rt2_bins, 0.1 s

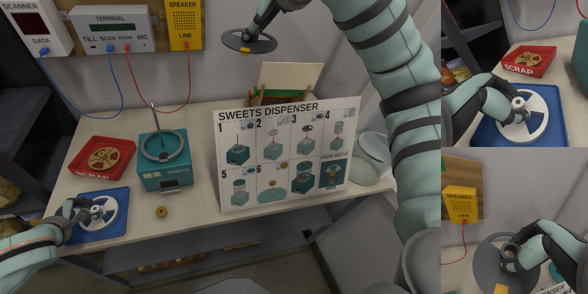R 541 -240 419, 38 38 -84, 70 -71 0, 29, tips 12 16 105, 17 58 105, 4 59 105. L 454 204 37, 26 -45 -85, -86 -50 0, 28, tips 13 -19 105, 17 -60 106, 3 -60 105. Base. Head -19 42. Camera 136 -27 568, 61 -24 -75, -32 -95 4

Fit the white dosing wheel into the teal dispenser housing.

0 128 128 128 128 128 128 210 128 128 128 128 128 128 128 128 128 128 128 128 128 128 128 196 128 127 128 128 129 128 128 129 128 128 128 128 128 128
